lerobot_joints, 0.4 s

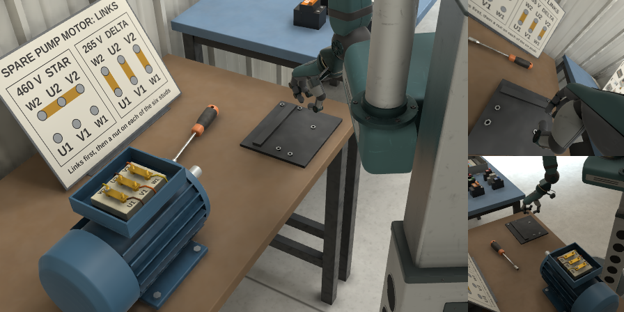R joints -34 57 132 -46 0, 382 237 89, 0 0 -100, 83 56 0, 10, tips 18 29 107, 18 64 108, 6 44 74. Torso joints 774. Base. Camera -720 336 868, 77 5 -64, 1 -100 -6
{"j1.pos": -34.2, "j2.pos": 56.6, "j3.pos": 132.2, "j4.pos": -45.6, "j5.pos": 0.5, "grip.pos": 10, "thumb_x.pos": 17.8, "thumb_y.pos": 29.3, "thumb_z.pos": 106.5, "index_x.pos": 17.7, "index_y.pos": 64.4, "index_z.pos": 107.9, "middle_x.pos": 5.9, "middle_y.pos": 43.9, "middle_z.pos": 73.7, "t1.pos": 774.0, "forward.pos": 0.0, "left.pos": 0.0, "turn_left.pos": 0.0}

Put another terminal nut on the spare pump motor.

{"j1.pos": -28.9, "j2.pos": 66.0, "j3.pos": 125.2, "j4.pos": -48.4, "j5.pos": -0.1, "grip.pos": 10, "thumb_x.pos": 17.9, "thumb_y.pos": 29.1, "thumb_z.pos": 106.6, "index_x.pos": 17.2, "index_y.pos": 64.1, "index_z.pos": 107.8, "middle_x.pos": 5.8, "middle_y.pos": 44.4, "middle_z.pos": 73.3, "t1.pos": 774.1, "forward.pos": 0.0, "left.pos": 0.0, "turn_left.pos": 0.0}
